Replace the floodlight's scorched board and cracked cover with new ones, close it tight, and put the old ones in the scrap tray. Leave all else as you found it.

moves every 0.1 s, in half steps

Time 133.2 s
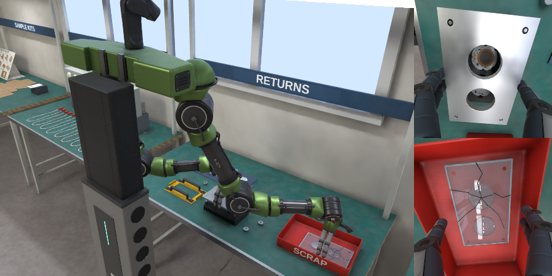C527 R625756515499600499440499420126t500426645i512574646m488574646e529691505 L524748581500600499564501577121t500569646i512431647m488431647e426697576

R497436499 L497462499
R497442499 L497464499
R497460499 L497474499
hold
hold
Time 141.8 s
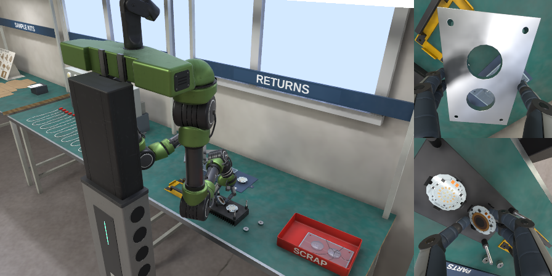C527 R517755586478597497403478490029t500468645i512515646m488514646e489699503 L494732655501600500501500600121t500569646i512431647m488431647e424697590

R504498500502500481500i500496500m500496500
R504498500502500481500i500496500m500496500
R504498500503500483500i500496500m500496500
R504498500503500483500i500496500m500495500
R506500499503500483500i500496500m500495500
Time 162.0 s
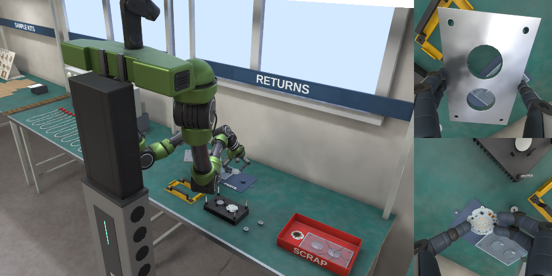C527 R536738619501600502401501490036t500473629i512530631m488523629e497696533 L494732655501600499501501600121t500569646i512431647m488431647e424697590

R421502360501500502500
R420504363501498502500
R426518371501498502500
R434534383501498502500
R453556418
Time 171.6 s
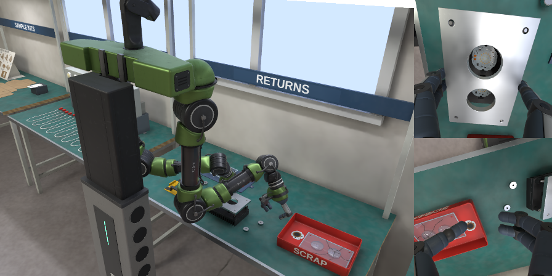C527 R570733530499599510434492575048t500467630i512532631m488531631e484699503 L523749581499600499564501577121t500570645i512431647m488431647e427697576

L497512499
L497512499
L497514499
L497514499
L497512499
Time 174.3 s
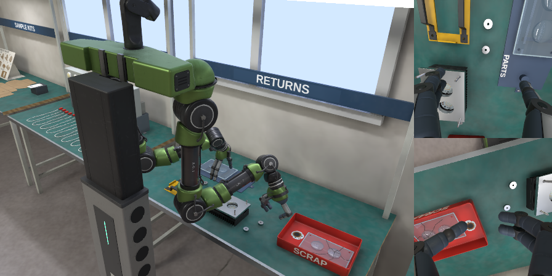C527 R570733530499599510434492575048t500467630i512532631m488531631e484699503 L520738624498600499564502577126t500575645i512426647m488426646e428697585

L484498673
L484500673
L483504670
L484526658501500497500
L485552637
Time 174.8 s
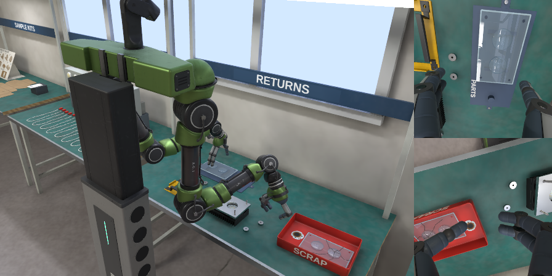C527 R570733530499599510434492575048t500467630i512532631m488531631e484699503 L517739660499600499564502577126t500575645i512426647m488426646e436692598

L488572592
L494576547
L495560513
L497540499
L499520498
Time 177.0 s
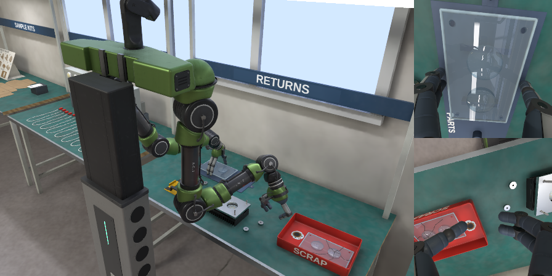C527 R570733530499599510434492575048t500467630i512532631m488531631e484699503 L516763671500600499564501577126t500575645i512426647m488426646e439689605

hold
Lt500494500i500505500m500505500
Lt500499500i500501500m500501500
Lt500493503i500505502m500506502
Lt500486505i500511504m500511504
Lt500481505i500515504m500515504
hold
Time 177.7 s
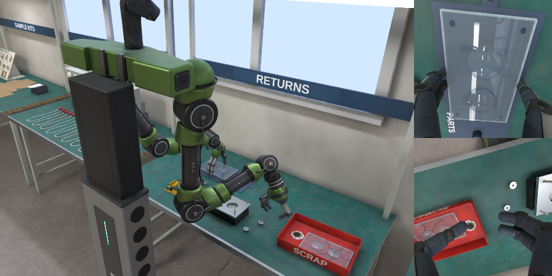C527 R570733530499599510434492575048t500467630i512532631m488531631e484699503 L516763671500600499564501577121t500569646i512431647m488431647e439689605

L497496499
L497490499
L497482499
L500474500
L500468500
L500462500
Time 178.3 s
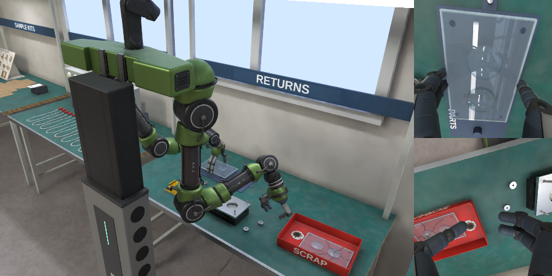C527 R570733530499599510434492575048t500467630i512532631m488531631e484699503 L516760672500600499564501577121t500569646i512431647m488431647e439690604

L499464498
hold
L497488499
hold
hold
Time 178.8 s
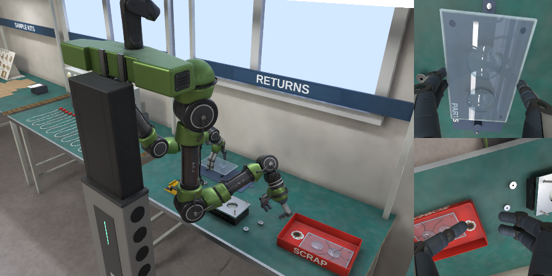C527 R570733530499599510434492575048t500467630i512532631m488531631e484699503 L516756672500600499564501577121t500569646i512431647m488431647e438690604

hold
L499466498
L500434496
L501400478
L502388453
L505410412
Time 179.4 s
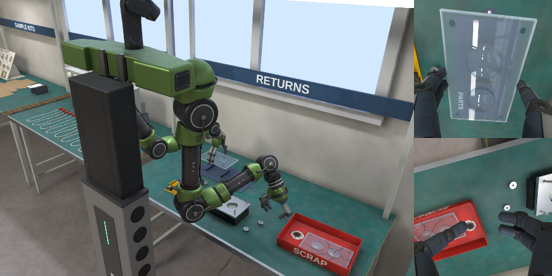C527 R570733531499599510434492575048t500467630i512532631m488531631e484699503 L516743669500600499564501577121t500569646i512431647m488431647e437691602

L508444377
L511478349
L511492340
L512498337
L513498339500498500500
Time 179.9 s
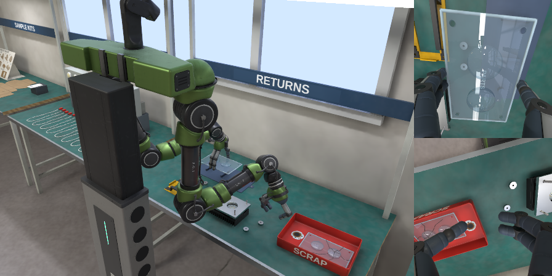C527 R570733530499599510434492575048t500467630i512532631m488531631e484699503 L519736640500600500564500577121t500569646i512431647m488431647e431695590

L513500339
L513498339
L512498337
L513498339
L512500342
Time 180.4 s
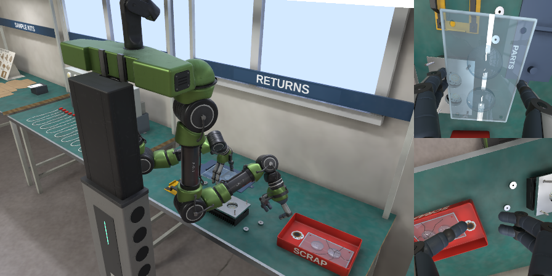C527 R570733530499599510434492575048t500467630i512532631m488531631e484699503 L522736607500600500564500577121t500569646i512431647m488431647e427697581

L511506349
L507520373
L505536403
L501540442
L500536471
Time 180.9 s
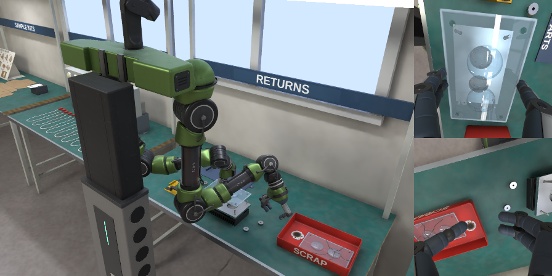C527 R571733530499599510434492575048t500467630i512532631m488531631e484699503 L524741582499600500564500577121t500569646i512431647m488431647e428697576

L498524492
L496514497
L497506499
hold
hold
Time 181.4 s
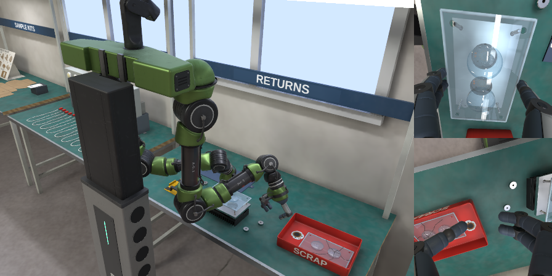C527 R571733530499599510434492575048t500467630i512532631m488531631e484699503 L524745581499600500564501577121t500569646i512431647m488431647e427697575

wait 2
L496500500
L494504501499502498500
L493508499
L496510500
L497512499
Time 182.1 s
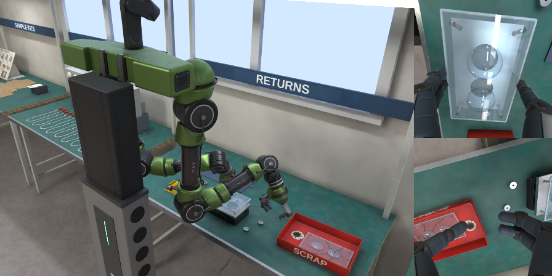C527 R570733530499599510434492575048t500467630i512532631m488531631e484699503 L524746581500600499564501577121t500569646i512431647m488431647e426697576

L497512499
L498512501
L497512499
L497512499
L497514499
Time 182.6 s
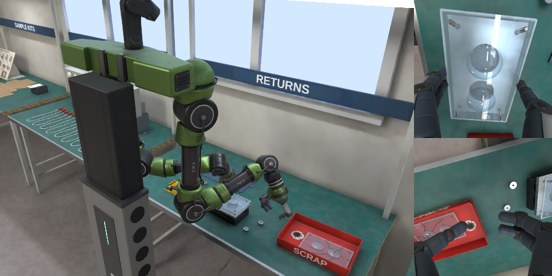C527 R571733530499599510434492575048t500467630i512532631m488531631e484699503 L524749581500600499564501576121t500569646i512431647m488431647e426697576

L497512499
L498512501
L498512501
L498512501
L497512499
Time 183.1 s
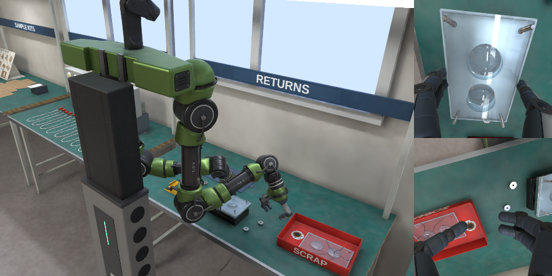C527 R570733530499599510434492575048t500467630i512532631m488531631e484699503 L524752581500600499564501577121t500569646i512431647m488431647e426697576

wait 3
Lt500488503i500511503m500511503
Lt500496501i500504501m500504501
L498500501t500501500i500499500m500499500
Lt500502500i500498500m500498500
Lt500502500i500497500m500497500
Lt500501501
hold
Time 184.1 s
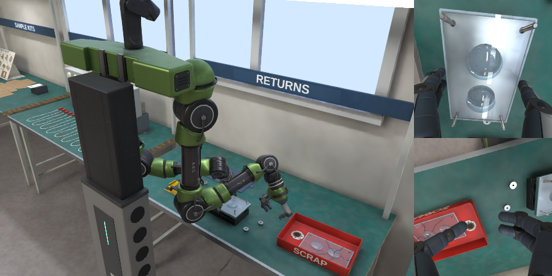C527 R570733530499599510434492575048t500467630i512532631m488531631e484699503 L524753581500600499564501577126t500573646i512427647m488427647e426697576

Lt500501500m500499500
Lt500502499i500499500
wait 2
R497496499 L497496499
R497486499e500488500 L497486499e500488500
R497470499e500472500 L497470499e500472500
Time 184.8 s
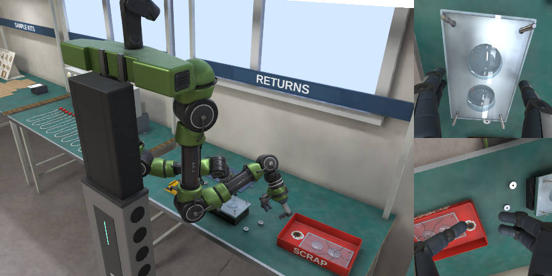C527 R570732530499599510434492575048t500467630i512532631m488531631e484699503 L524752581500600499564501577126t500575645i512426647m488426647e426697576

R498450501e503456501 L497452499e500456500
R498436501e504448503 L497438499e502448499
R498434501e504446503 L496434500e502446499
R497438499e503446501 L497438499e502446499
R497444499e500446500 L498444501e502446499
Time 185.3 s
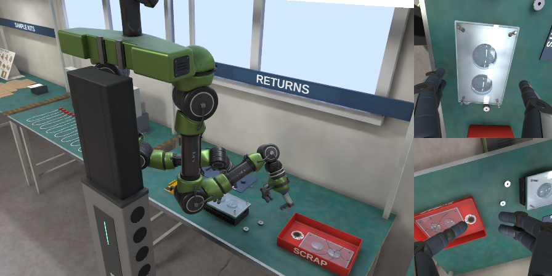C527 R571719530499599510434492575048t500467630i512532631m488531631e485689504 L524740581500600499564501576126t500575645i512426647m488426647e426687576

R497444499e500446500 L498444501e502446499
R497446499e500446500 L498446501e502446499
R496444500e500446500 L497444499e500446500
R496446500e500446500 L496446500e500446500
R496446500e500446500 L497446499e500446500
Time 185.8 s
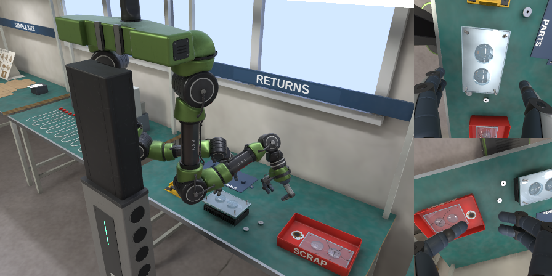C527 R570708530499599510434492575048t500467630i512532631m488531631e484678504 L524729581500600499564501577126t500575645i512426647m488426647e426676576

R497448499e500446500 L496448500e500446500
R497456499e497446499 L497456499e502446499
R497470499e497458499 L497470499e502458499
hold
hold
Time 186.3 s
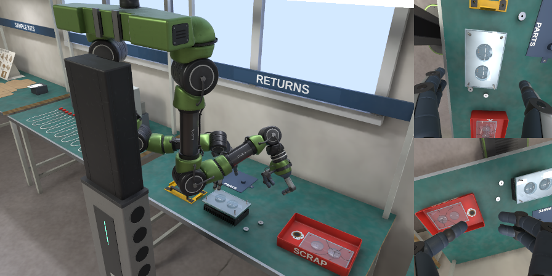C527 R570702530499599510434492575048t500467630i512532631m488531631e484668503 L524722580500600499564501577126t500575645i512426647m488426647e426666576

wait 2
Rt500498503i500502503m500503503
Rt500487511i500512511m500513511
Rt500472516i500527516m500528516
Rt500464512i500534512m500534512
Rt500475506i500528505m500528505
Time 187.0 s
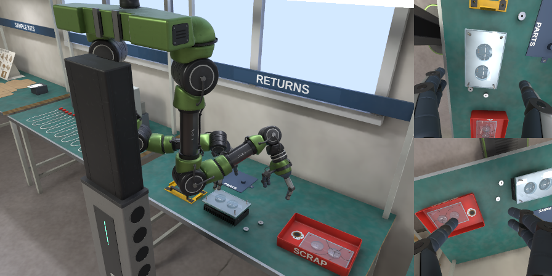C527 R570702530499599510434492575100t500441645i512558646m488558646e484668503 L524722580500600499564501577126t500575645i512426647m488426647e426666576

hold
Rt500494499i500507500m500507500
Rm500502500
Rt500498499i500499500m500499500 Li500501500m500501500
R488504517500516500500t500509500i500489500m500489500 L484502512500474500500t500491500i500509500m500509500
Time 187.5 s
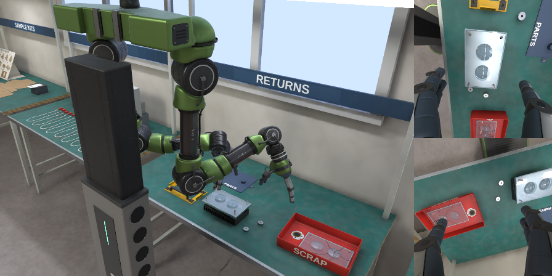C527 R571702530499599510434492575126t500426645i512574647m488574647e484668503 L524722581500600499564501577126t500575645i512426647m488427647e426666576

R476514542497538499500t500512500i500488500m500488500 L463506529500436500500t500488500i500512500m500512500
R478522579502558495500t500512500i500489500m500489500 L443510547500396500500t500489500i500511500m500511500
R495528611507566486500t500511500i500489500m500489500 L432512557500374500500t500489499i500510499m500510499
R515528635517564479500t500511500i500489500m500489500 L427512561501364502500t500489500i500510500m500511500
R527528646524556476500t500511500i500489500m500489500 L425512562501360502500t500489500i500511500m500511500
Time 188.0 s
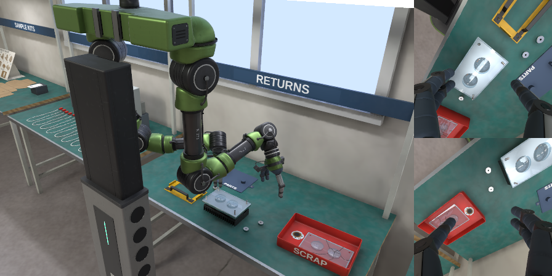C527 R569706546509599512464492593095t500443646i512555647m488555647e490669506 L514724589501600498504501600096t500557645i512444647m488444647e426666577

R525526652534552478500t500511500i500489500m500489500 L446514568498362492500t500488500i500511500m500512500
R513526655540552481500t500511500i500489500m500489500 L475520578496364478500t500488500i500511500m500511500
R495526653546558489500t500511500i500489500m500488500 L497524588494368463500t500488500i500511500m500512500
R474528651550564499500t500511500i500489500m500488500 L504524593491368458500t500488500i500512500m500512500
R448530644554576512500t500512500i500488500m500488500 L495524593487368458500t500488500i500512500m500512500
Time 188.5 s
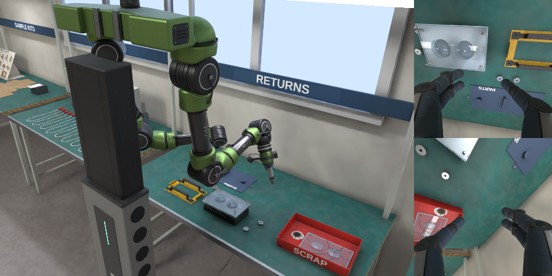C527 R572712579528591529500469595062t500460646i512539647m488539647e499668516 L509729605518598501421514560062t500540646i512460647m488461647e427666581

R424532635553586524500t500512500i500488500m500488500 L484520589485366463500t500488500i500512500m500512500
R399534614547596538500t500512500i500488500m500488500 L472518586481366469500t500488500i500512500m500512500
R376536589536600547500t500503499i500498499m500498499 L467514584477364475500t500499500i500504500m500503500
R360536559522600556500t500506498i500495499m500495499 L455512583474364483500t500494499i500505499m500505499
R349534531506596559500t500502500i500499500m500499500 L444510579471364489500t500496500i500505500m500504500
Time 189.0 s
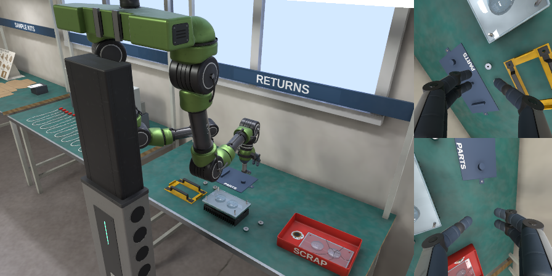C527 R552720602531588535564453561038t500473645i512528646m488527646e499667520 L504733624532594514412535468038t500528646i512472647m488473647e423667585

R344532503492588559500t500505500i500496500m500496500 L428508572470364497500t500494499i500504499m500504499
R343528477480580556500t500506499i500495499m500495499 L409508565468364502500t500490497i500508498m500508498
R347526453470570549500t500501500i500499500m500499500 L387506551466366507500t500498500i500502500m500502500
R355522436464562541500t500503500i500497500m500497500 L364504535463368511500t500494498i500505499m500505499
R362526455469568532500t500498501i500501501m500501501 L350502515462372513500t500504502i500499501m500498501
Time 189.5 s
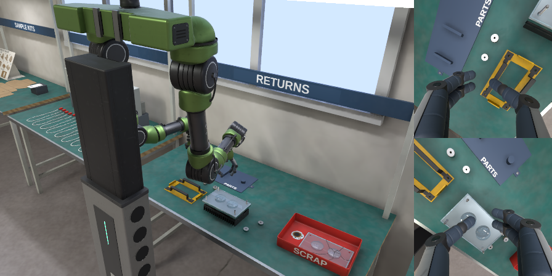C527 R521726597510599510598488517028t500478645i512523646m488523646e495668517 L485734637515598516480518404023t500519644i512479646m488480646e416668587

R368534496482586522500t500502500i500498500m500498500 L342500497462376518500
R376546543493606514500t500499500i500499500m500499500 L356506495467376515500
R385554574502620508500m500499500 L383516504478374510500
R406576577505604506500 L416546515489390505500t500501500
R432604563506572504500 L444582522496422502500
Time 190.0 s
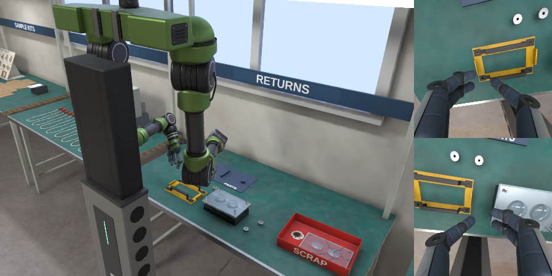C527 R495736604501600498586498450027t500477645i512522647m488522646e492668512 L457737638500600500563500422027t500523646i512479646m488478646e405669576

R461614538505538502500 L466600518500456500500
R484606518 L483600510
R496578506 L495574503503494501500
R502550499 L497548499
R501524497 L499524498
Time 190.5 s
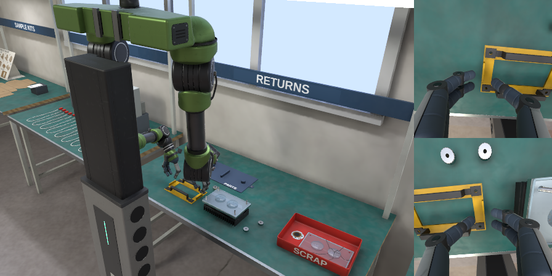C527 R490755609500600499577499436028t500477645i512522647m488522646e492668518 L453755641500600499577500436028t500523646i512479646m488478646e406669578

R500510496
L501504497
L501500497
hold
hold
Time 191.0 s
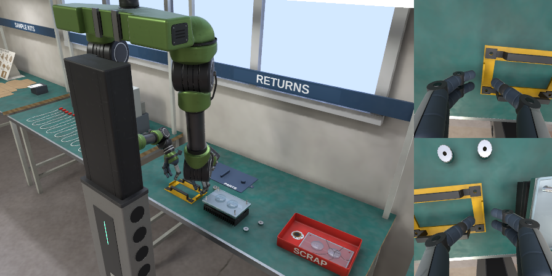C527 R490757609500600500577500436028t500477645i512522646m488522646e492668518 L453757640500600500576500436028t500523646i512479646m488478646e406669579

hold
hold
hold
L501498497
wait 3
R499518498t500504500i500495500m500495500 L498518496t500495500i500505500m500504500
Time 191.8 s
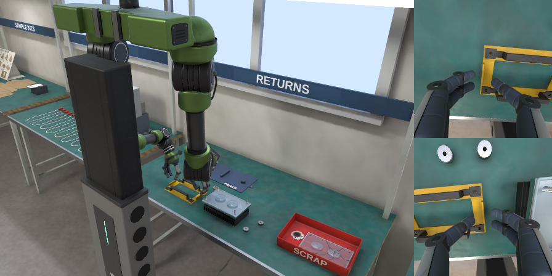C527 R490757609500600500577500436027t500477645i512522646m488522646e492668518 L453757640500600500576500436028t500523646i512479646m488478646e406669579

R498538496 L499536494
R498546496t500502500i500499500m500499500 L499546494i500504500m500504500
R499540498t500503499i500498499m500498499 L501540497t500496498i500503499
R499528498t500501500i500499500m500499500 L500530500t500499500i500501500
R499522498t500502500i500497500m500497500 L499520498
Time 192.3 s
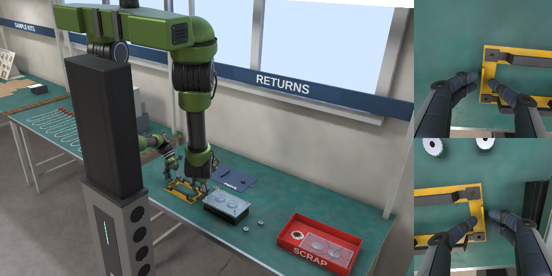C527 R490765608500600500577499436019t500482645i512518646m488517646e493667522 L453765640500600500576500435017t500517645i512484646m488482646e408668581

Rt500504499i500496499m500496499 L499512498t500501501
Rt500505499i500495499m500495499
Rt500499501i500501501m500501501 L499502498
Rt500497502i500502501
Rt500496502m500503501
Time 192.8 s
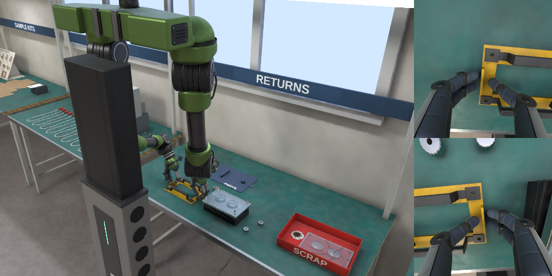C527 R490766608500600500577500436015t500485645i512516647m488516647e493667523 L453765640500600500576500436017t500517645i512483646m488482646e408668582

Rt500495502
R499502498t500503501i500495500m500494500 Lt500496500i500505500m500504500
Rm500495500
Rt500504501i500495500m500494500 Lm500504500
Rt500505500i500495500m500494500 Lt500496500i500505500m500504500
Rt500505500i500495500m500494500 Lt500496500i500505500m500504500
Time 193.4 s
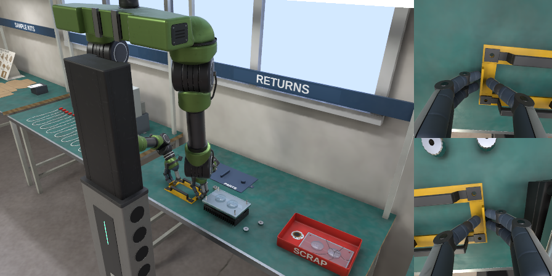C527 R490765609500600500577500436006t500488646i512512647m488511647e493667523 L453765640500600500576500436009t500514645i512488647m488487646e408668582

Rt500506500i500499500m500499500 Li500505500m500504500
Rt500505500m500500499 Lt500496500i500500499m500504500
Rt500504498i500495498m500494497 Lt500496500i500499499m500500501
Rt500510494i500488495m500487495 Lm500499500
Rt500517490i500482492m500481492 Lt500496501
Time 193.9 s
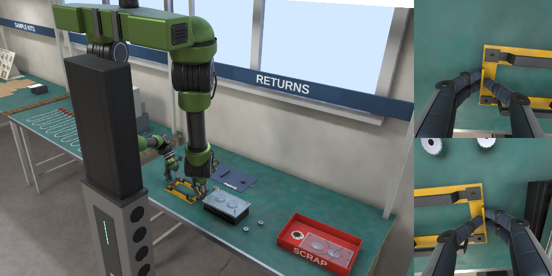C527 R490766609500600500577500436000t500493645i512510647m488509647e493667523 L453765640500600500576500436003t500509645i512488646m488489647e408668582

Rt500518490i500483492m500481492 Lt500498499i500503499m500505498
Rm500483492 Lt500491495i500510496m500512495
Lt500484490i500516493m500518492
Lt500483490i500516493m500518492
R499498498 L499496498m500516493
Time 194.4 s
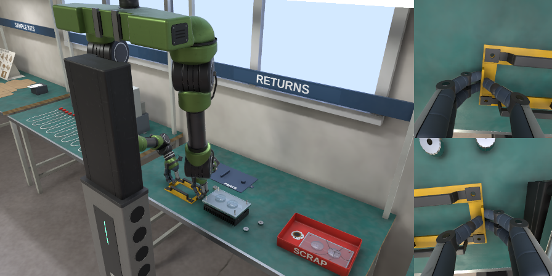C527 R490766609500600500577500436000t500493644i512508646m488508647e493667523 L453766640500600500576500435000t500506644i512491646m488491646e408668582

R499492498 L499490498i500514494
R499484498 L499482498
R499476498 L499474498
R499468498 L499470498
R498464496 L499464498
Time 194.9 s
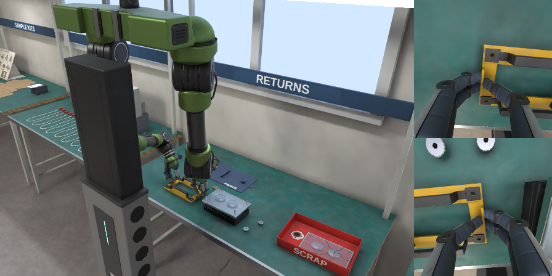C527 R490763609500600500577500436000t500493644i512508646m488508647e492667521 L453762640500600500576500435000t500506644i512491646m488491646e407669580

R501466497 L499466498
hold
hold
R499496498
R499498498
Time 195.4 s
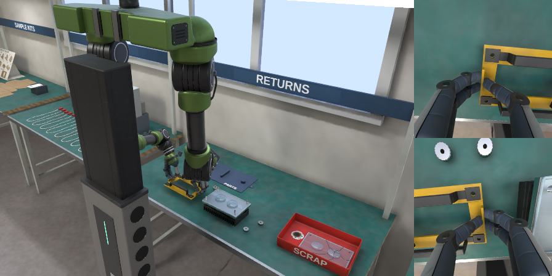C527 R490759609500600500577500436000t500493644i512508646m488508647e492668519 L453758640500600500576500435000t500506644i512491646m488491646e406669579

hold
R499494498 L499492498
R501466497 L499466498
R502434495 L501434497
R509406487 L510406489
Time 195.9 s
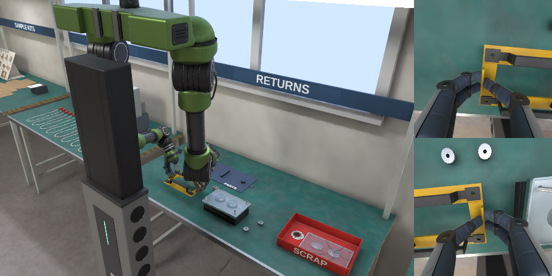C527 R490752609500600500577500436000t500493644i512508646m488508647e492668517 L453752640500600500576500435000t500507644i512491646m488491646e406669577

R521396475 L522396476
R544418453 L544416453
R568448433 L565446432
R584480416 L582478417
R591494411 L591494411
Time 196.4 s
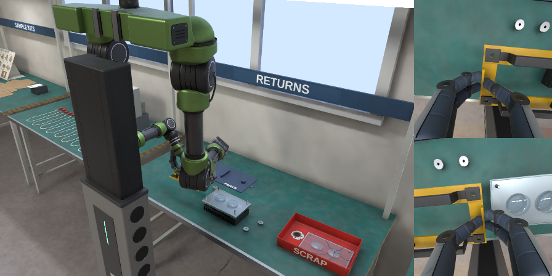C527 R502739597500600500577500436000t500493644i512508646m488508647e490669506 L465739629499600500576501435000t500507644i512491646m488491646e402668571

R592502408 L592502408
R592504408 L592504408
R592506408 L590506409
R589504407 L590506409
R592504408 L592506408
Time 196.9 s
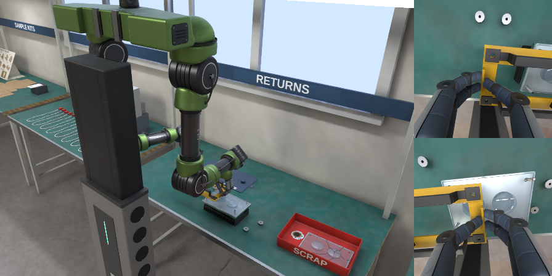C527 R521740579500600500577500436000t500493644i512508646m488508647e485668499 L484740610499600500576501435000t500507644i512491645m488492646e400668573

R590504409 L591506411
R586504415 L586504415
R574504423 L575504425
R556502440 L557504442
R537502461 L537504461
